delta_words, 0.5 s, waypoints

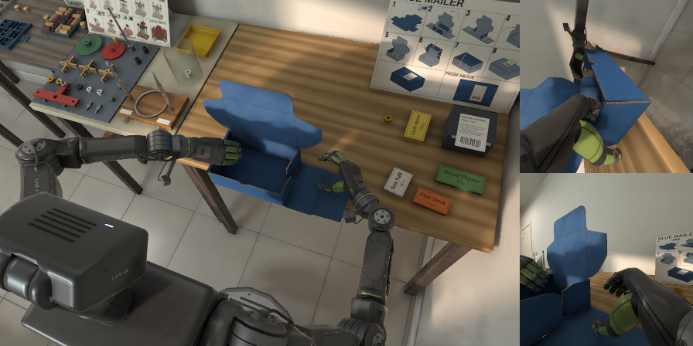R 53 935 510, -71 51 48, 14 -57 81, 58, tips 15 10 125, 21 84 125, 3 83 125, -13 84 122, -28 86 110. L -243 937 596, 22 79 57, -93 -1 37, 68, tips 15 -6 124, 21 -89 125, 4 -89 125, -12 -90 122, -27 -91 108. Base. Camera 1866, -12 87 48, 99 14 0

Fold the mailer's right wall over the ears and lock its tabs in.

R near 120 tipaway 11 tipright 19 close 1t500500500i500500500m500500500r500500500l500500500 L up 70 near 30 tipnear 5 ccw 4 tipleft 1 open 1t500502500i500500500m500499500r500499500l500500500 B500500500
